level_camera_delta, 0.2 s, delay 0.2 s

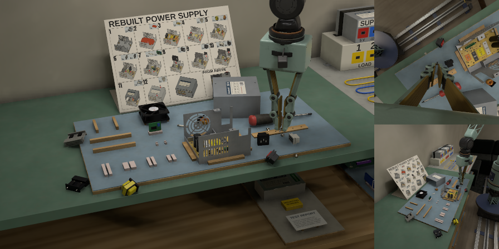R 234 733 1416, 0 100 0, -92 0 38, 8. Base. Camera 816, -2 46 89, 100 3 0

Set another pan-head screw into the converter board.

R500431500500500500498 B500500500
